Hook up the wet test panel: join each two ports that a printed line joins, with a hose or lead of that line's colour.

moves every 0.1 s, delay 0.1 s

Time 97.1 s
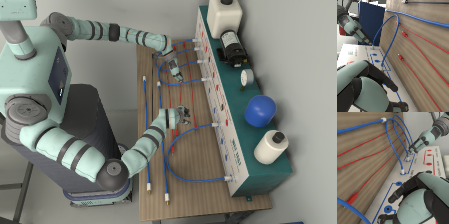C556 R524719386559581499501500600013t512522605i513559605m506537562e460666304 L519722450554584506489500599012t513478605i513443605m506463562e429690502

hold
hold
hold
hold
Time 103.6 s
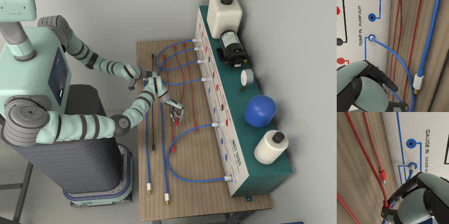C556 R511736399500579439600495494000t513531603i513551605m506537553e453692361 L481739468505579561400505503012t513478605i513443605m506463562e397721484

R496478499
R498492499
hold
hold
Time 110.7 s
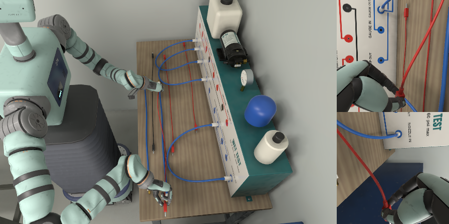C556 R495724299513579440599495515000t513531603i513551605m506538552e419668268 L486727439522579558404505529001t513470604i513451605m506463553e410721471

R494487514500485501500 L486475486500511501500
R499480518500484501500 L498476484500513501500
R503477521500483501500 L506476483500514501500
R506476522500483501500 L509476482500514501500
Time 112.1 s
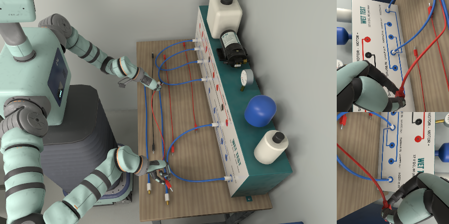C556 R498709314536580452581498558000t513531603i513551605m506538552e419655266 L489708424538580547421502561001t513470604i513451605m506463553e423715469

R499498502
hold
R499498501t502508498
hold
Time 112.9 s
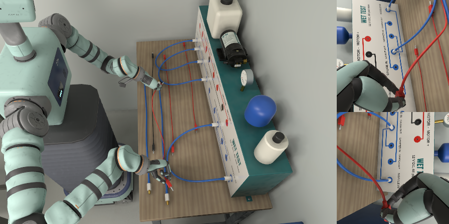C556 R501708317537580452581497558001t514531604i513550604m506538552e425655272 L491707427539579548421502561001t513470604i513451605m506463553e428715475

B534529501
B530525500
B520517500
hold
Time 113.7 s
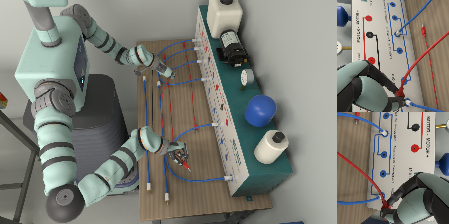C556 R514708331537580452581497558001t514531604i514550604m506538552e436655283 L505708441539579547421503561001t513470604i513451605m506463553e439715486

hold
hold
hold
hold
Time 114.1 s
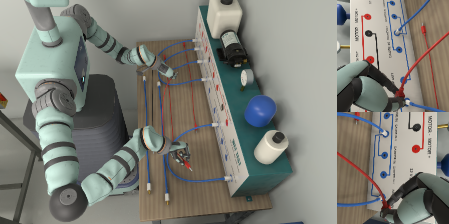C556 R516709333536580452581498558001t514531604i514550604m506538552e436655283 L507709443538580547421502561001t513470604i513451605m506463553e440715487

hold
hold
R502497524500495500500 L503497517500503500500
R504495546500491500500 L505495531500507501500t501488496i502514495m500499499
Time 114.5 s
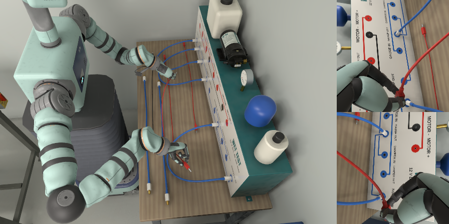C556 R516709333537580452581498559001t514531604i514550604m506538552e438657284 L506708443539579547421502562001t513470604i513451605m506463553e439715489

R504494553500489501500 L506495536500509501500
R503494553500489501500 L506495535499508500500
R503493552500489500500 L505494534499508500500
R502494550500489500500t500511496i501491497 L505494534500508501500
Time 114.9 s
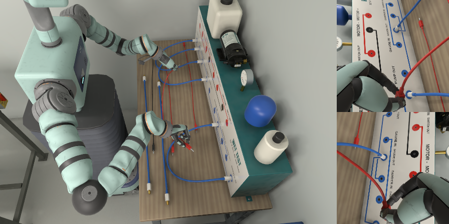C556 R518707357543580459570499571001t514531604i514550604m506538552e452667293 L510707458544580541429502571001t513470604i513451605m506462552e436710506

R503494550500489500500 L505495534501508501500
R504494551500489501500 L505495534500508500500
R504494551501489501500 L506495534500508500500
R503495551501489500500 L506495534500508500500
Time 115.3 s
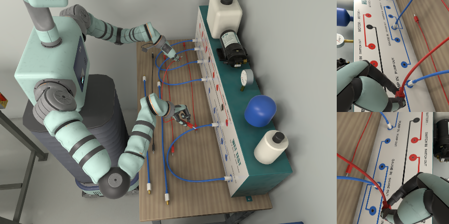C556 R520705377548580465559500581001t513531604i513551604m506538552e462672303 L512705471547580536438501578001t513470604i513451605m506462552e432705517

R503494551500489500500 L505495534500508501500
R503494550500489500500 L505494534500508501500
R503494549501489500500e521499536 L506494534500508500500e491488514
R504494549501489500500 L506495533500508500500e493490511
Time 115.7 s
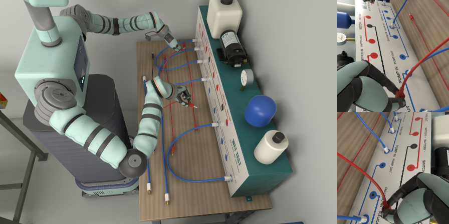C556 R523703403553581475542500591001t513531604i513551604m506538552e476675323 L516703488551581529450501586001t513470604i513451605m506462552e426697529

R505495550501489501500 L506495532500508500500e496489510
R506495548501489501500 L508495532500508501500e500489508
R509496541501488500500 L510496529501509501500
R513498533501487500500 L513498525501510500500
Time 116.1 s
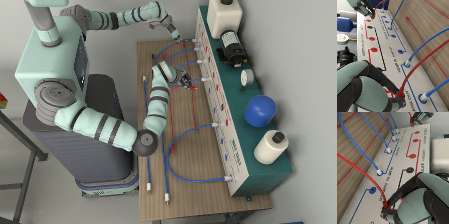C556 R526701425555582484526501596001t513531604i513551604m506538552e482673340 L520702503554581522461501592001t513470604i513451605m506462552e425692533

R518501523501487500500 L518500521500512501500
R522502516501486500500 L522501518501514501500
R524503513501484501500 L524503517501515501500
R524503510501485501500 L523503515500514501500
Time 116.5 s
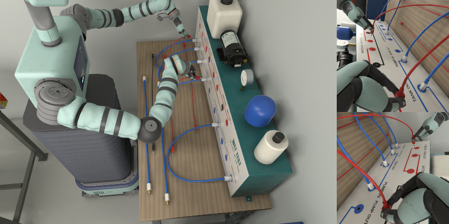C556 R534702437557582496505501600001t513531604i513551604m506538552e484670348 L529703512556582511481500598001t513470604i513451605m506462552e435687531

R516501504501492500500 L514501508500508500500
hold
hold
hold
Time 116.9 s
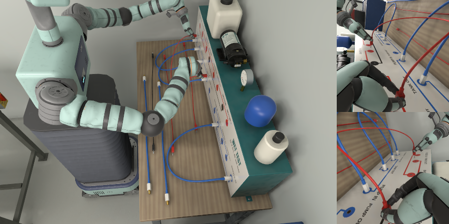C556 R540704439556583503495500600001t513531604i513551604m506538552e485669350 L534704515556582504491501600001t513470604i513451605m506462552e440685529

L498498499501500500500
hold
R500500499 L500499499
R500499498
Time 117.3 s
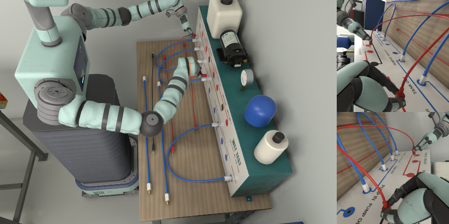C556 R540703439556582503495500600001t513531604i513551604m506538552e485669350 L534704515556582505491500600001t513470604i513451605m506462552e440685529

hold
R498498498
hold
hold
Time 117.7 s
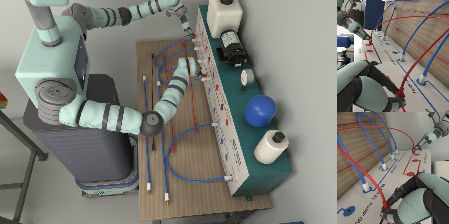C556 R540704439556582503495500600001t513531604i513551604m506538552e485669350 L534704515556582505491500600001t513470604i513451605m506462552e440685529

hold
R503499499500498500500 L504498501500501500500
R507499500500496500500 L509497503500503500500
R508499500 L510497502500503500500
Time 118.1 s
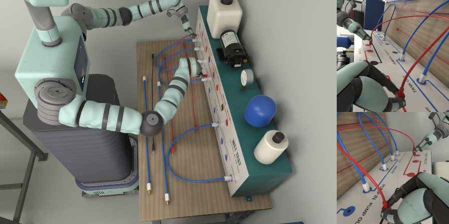C556 R542704439556583504492500600001t513531604i513551604m506538552e485669351 L536704516556582504493500600001t513470604i513451605m506462552e443683527

R507498500500499500500 L508497501
R506498500500499500500 L506497501
R504498500 L504497500
R501498499
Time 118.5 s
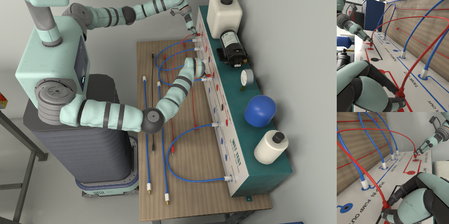C556 R545704440556583505490500600001t513531604i513551604m506538552e485669353 L540703517556583503494500600001t513470604i513451605m506462552e447681526

R500498498
hold
hold
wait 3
L500498497
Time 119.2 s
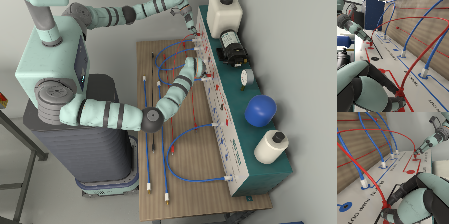C556 R545704439556583505491500600001t513531604i513551604m506538552e485669353 L540703517556582503494500600001t513470604i513451605m506462552e447681525

hold
hold
L499498499
hold
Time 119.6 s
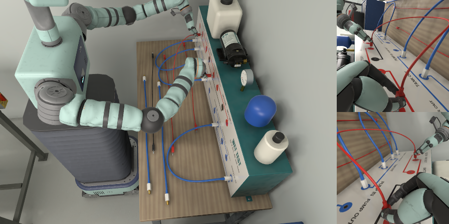C556 R545704439556583505491500600001t513531604i513551604m506538552e485669353 L540703517556582503494500600001t513470604i513451605m506462552e447681525

Rt502518493i503484494m500500501 Lt501481493i504520491m500501501
Rt504529484i505473486 Lt503469484i506530482
R501499499t505535479i507468481 L501498499500501499500t504463479i508535476
R505499499i506467480 L505499500500502499500t505463478i508535476
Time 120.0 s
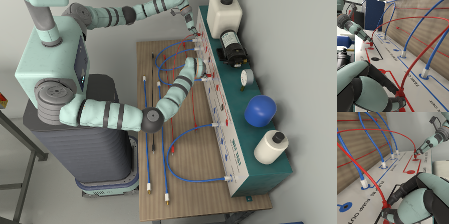C556 R545704439556583505491500600000t513532604i514550605m506538553e485669353 L540703517556582503494500600000t513470604i513452605m506463553e447681525

R509500499t505533480 L509500501500502499500
R513501499500501500500 L512501501500502498500m499499500
R514502499500501501500m500500499 L513502501500502498500t504464479
R517502499 L515502501501501498500
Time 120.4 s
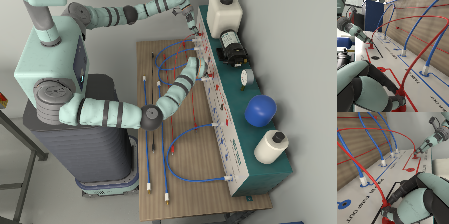C556 R548704440556583505491500600000t515533603i514550605m506538553e485668357 L543703518559581501498501600000t515469604i514452605m505462553e452678522

R518503499 L515503501501501499500
Lt502464478
R509503499500501500500
hold
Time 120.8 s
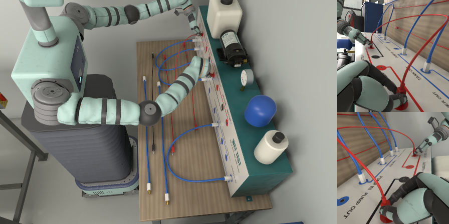C556 R550704440555583505491500600000t517533603i514551605m506538552e485668360 L545703518560580500500500600000t518468604i514451605m505462553e455677520

hold
R505503499t501530482i506469482 L506503499t500468481i507534479m500500499
R501502498t500524487i504475487 L501502498t498474487i505528485
R498501498t499520490i503479490 L497500498t497477489i504524488
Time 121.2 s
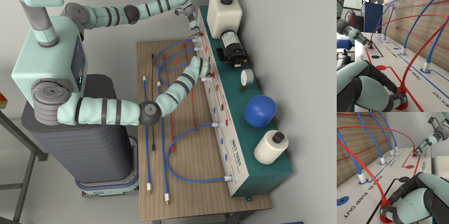C556 R550704440556583505491500600000t516533603i514551605m506538552e485668358 L544703518560580500500500600000t518468604i514451605m505462553e453678521

R495500498t500517493i503482493 L494499497t498480492i504521491
R494499498t499515494i502484494 Lt498482493i503519492
Rt500514495i501485495 L496498497t499483493i503517493
R496499498t501513495i502486495 Lt500484494i503516494
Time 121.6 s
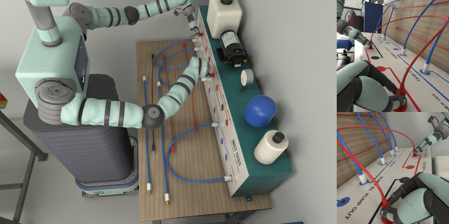C556 R549704440555583505492500600000t514532604i513551605m506538552e485668356 L544704517560580501499500600001t516470604i514451606m505462552e451680523

Rt502512495i503487495 Lt500485494i502515494
Rt501509497i501490497 Lt500489496i502511496
Rt500503499i500497499 Lt500496499i500504499
Rt500499500i499500500 Lt500501500i499500500
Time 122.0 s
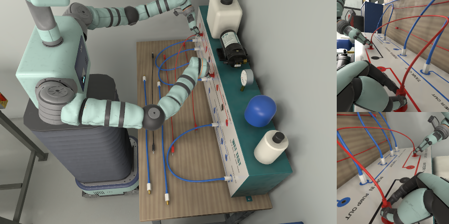C556 R549704440556583505492500600000t514532604i513552605m506538552e485668356 L544704517560580501499500600001t516470604i515451606m505462552e450680523

Rt500499500i500501500 Li499499500
Rt500498500i500501500 Lt500501500i499498500
Rt500498500i500502500 Lt501501499i500498499
Rt500494500i500504500m500500501 Lt500505499i499495499m500500501
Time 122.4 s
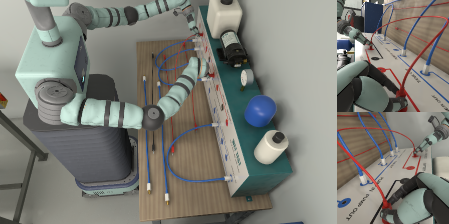C556 R549704439555583505492500600003t513530604i513554605m506538552e485668356 L543704517560580501499500600004t515473605i513449606m505462552e450680523

Rt500493501m500498503 Lt499506500i500494500m500503503
Ri500502500m500499507 Lt498505500m500500505
Rm500499507 Li500498500m500501507
R498497498i500499500 L497497498t498501500
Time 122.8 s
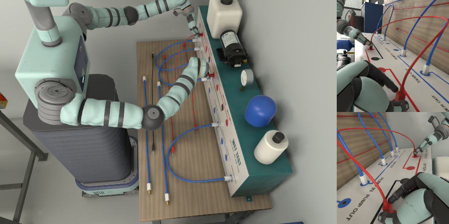C556 R549704439555583505492500600011t513523605i513557605m506536557e485668356 L543704517560580500499500600012t514478604i513443606m505463556e450680523

R493489496 L492488496m500499503
R486481493m500500502 L487478494t499500500m500500502
R477481485t500499500 L480475488m500500502
R469485477 L475477481m500500502
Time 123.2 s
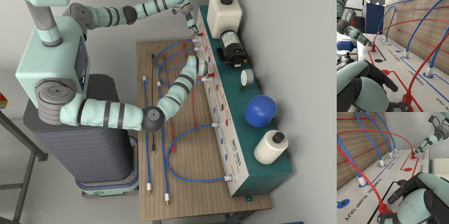C556 R545699437556583505492500600011t513523605i513557606m506536561e485666349 L539698515560580501499500600012t513478604i513443605m505463560e445680527

R465489472m499501501 L472479477
R465492470 L472481475m500500501
R465494469 L472482474
R467494471m500500501 L473484476
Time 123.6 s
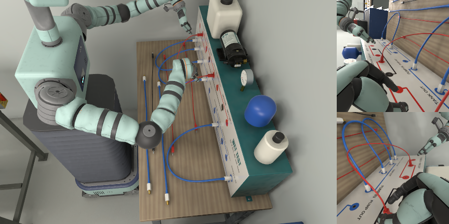C556 R532695427556583505492500600012t513522605i513557606m505537562e483666335 L529690507560580501499499600012t513478604i513443605m505463562e438681532

R479496482 L483489486
R492498494 L494495495
hold
hold
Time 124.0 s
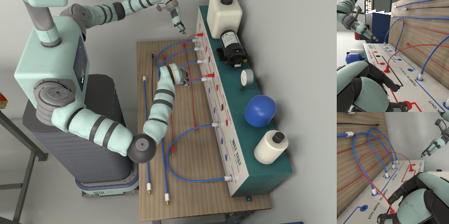C556 R523694419556583505492500600012t513522605i513557606m505536562e480665326 L521686500560580501499500600012t513478604i513443605m505464562e434681535

hold
hold
hold
R497498499 L498497499
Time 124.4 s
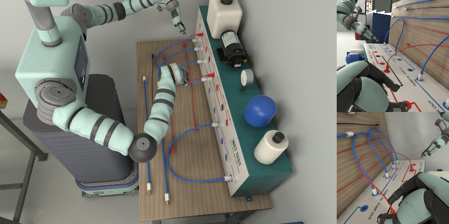C556 R523694419555583505492500600012t513522605i513557606m505536562e480665326 L521686501560580501499500600012t513478604i513443605m505464562e434681535

R498498499
hold
hold
hold
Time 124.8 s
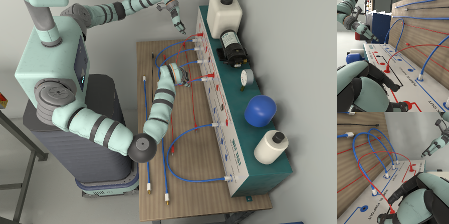C556 R522694419555583505492500600012t513522605i513557606m505536562e480665326 L521686501560580500499500600012t513478604i513443605m505464562e434681535

B496500500
B484501500
B469502500
B457503500
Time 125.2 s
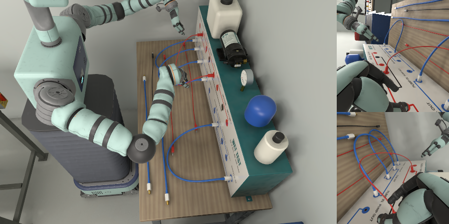C556 R518695419555584505492500600012t513522605i513557606m505536562e473665325 L517687500559581500499500600012t513478604i513443605m505464562e426681535

B451503500
B453503499
B463502499
B479501500
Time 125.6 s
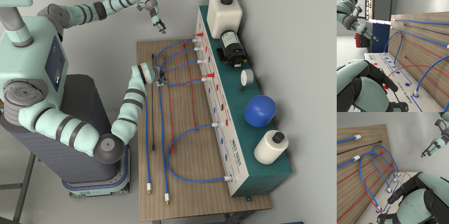C556 R493692419556582505492500600012t513522605i513557606m505536562e453665325 L492684500560580500499500600012t513478604i513443605m505464562e407681534

hold
hold
hold
hold
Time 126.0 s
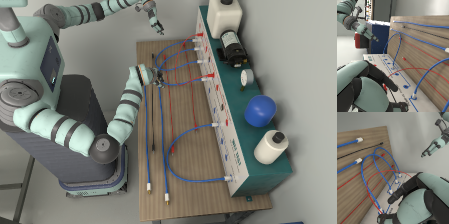C556 R496695419555584505492500600012t513522605i513557606m505536562e451665325 L495687500559581500499500600012t513478604i513443605m505464562e406681534

hold
hold
hold
hold
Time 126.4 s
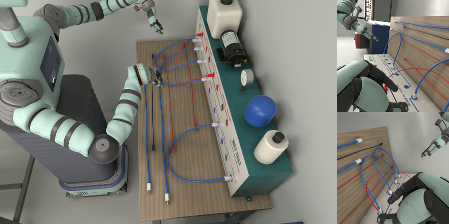C556 R493693419556583505492500600012t513522605i513557606m505536562e451665325 L492685500560580500499500600012t513478604i513443605m505464562e405681534

hold
hold
R499503495500507499500 L498504502500492499500
R500509492500515499500 L498511506500485499500
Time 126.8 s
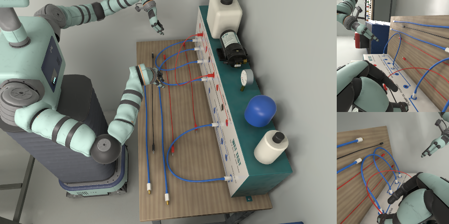C556 R495695418556583502496500600012t513522605i513557606m505536562e451665325 L494687501560580503494500600012t513478604i513443605m505464562e404682534

R502511492500518499500 L499514507500483499500
R503511491500518499500 L500515507500482499500
R504512491500517499500 L501515508500482499500
R504512491500517498500 L501514507500482499500
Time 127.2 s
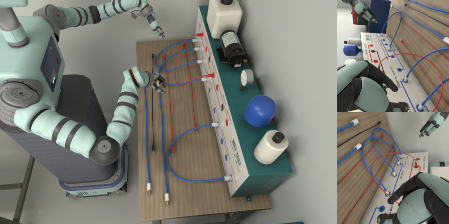C556 R496701414555582487523500597012t513522605i513557606m505536562e450670326 L494695505557580519468501595012t513478604i513443605m505464562e399687534

R503511491500518498500 L500514507500482499500
R503510491500518498500 L500514507500483499500
R503511491499517499500 L500514507500483499500e497515492
R504511491499517499500 L500514507500482499500e498516490
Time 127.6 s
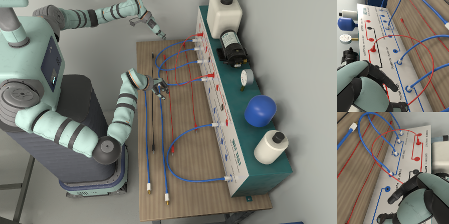C556 R498706410551581472548500587012t513522605i513557606m505536562e450676329 L494702509551579534443502582012t513478604i513443605m505464562e395692532

R504511492500518498500 L501514507500482499500
R503511491500518499500 L501515507500482499500
R503512491499517499500 L501515507500482500500
R504511491499517498500 L501514507500482500500
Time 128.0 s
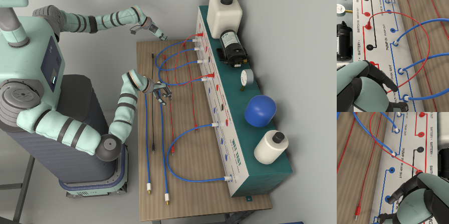C556 R500712406543580459570499571012t513522605i513557606m505536562e449681335 L495709513540579546423502563012t513478604i513443605m505464562e395699528

R504511491500517498500 L501513507501483499500
R504511491500517499500 L501514507501483499500
R504511491500517499500 L501515507500482499500
R504512491500518499500 L501514507500482499500
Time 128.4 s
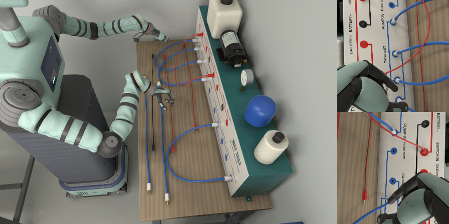C556 R502718401532580449587498550012t513522605i513557606m505536562e448687341 L495716517527579555408504540012t513478604i513443605m505464562e396705521

R504512491500518499500 L501514507501482499500
R504513492499517498500e497508516 L501516507501482499500
R504519492499517498500 L501521507500483500500
R504526492500517499500 L502527507500483500500
